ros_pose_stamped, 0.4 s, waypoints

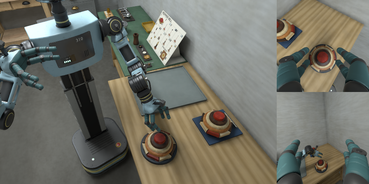R 398 -154 607, 65 76 -7, 75 -65 -11, 112, tips 19 -66 131, 19 66 131, -19 66 131, -19 -66 131. L 571 195 233, 54 19 -82, 34 -94 1, 69, tips 19 42 131, 19 -42 132, -19 -43 131, -19 43 131. Base. Camera 957 -162 984, -59 36 -72, 54 84 -2
right_pose: {position: {x: 0.3975, y: -0.1537, z: 0.6070}, orientation: {x: -0.681, y: -0.268, z: -0.603, w: 0.319}}
right_gripper: {position: 0.1117}
right_thumb: {thumb_x: 0.0186, thumb_y: -0.0658, thumb_z: 0.1312}
right_index: {index_x: 0.0186, index_y: 0.0657, index_z: 0.1312}
right_middle: {middle_x: -0.0186, middle_y: 0.0657, middle_z: 0.1312}
right_ring: {ring_x: -0.0186, ring_y: -0.0657, ring_z: 0.1312}
left_pose: {position: {x: 0.5707, y: 0.1949, z: 0.2333}, orientation: {x: -0.939, y: -0.164, z: -0.297, w: 0.049}}
left_gripper: {position: 0.0687}
left_thumb: {thumb_x: 0.0188, thumb_y: 0.0425, thumb_z: 0.1311}
left_index: {index_x: 0.0186, index_y: -0.0425, index_z: 0.1315}
left_middle: {middle_x: -0.0186, middle_y: -0.0431, middle_z: 0.1310}
left_ring: {ring_x: -0.0186, ring_y: 0.0430, ring_z: 0.1314}
base: {forward: 0.0000, left: 0.0000, turn_left: 0.000}

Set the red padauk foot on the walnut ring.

right_pose: {position: {x: 0.3976, y: -0.1536, z: 0.6069}, orientation: {x: -0.681, y: -0.268, z: -0.603, w: 0.318}}
left_pose: {position: {x: 0.5683, y: 0.1944, z: 0.2304}, orientation: {x: -0.939, y: -0.164, z: -0.296, w: 0.050}}
left_gripper: {position: 0.0692}
left_thumb: {thumb_x: 0.0188, thumb_y: 0.0427, thumb_z: 0.1311}
left_index: {index_x: 0.0186, index_y: -0.0428, index_z: 0.1315}
left_middle: {middle_x: -0.0186, middle_y: -0.0432, middle_z: 0.1310}
left_ring: {ring_x: -0.0186, ring_y: 0.0435, ring_z: 0.1313}
base: {forward: 0.0002, left: -0.0001, turn_left: 0.000}
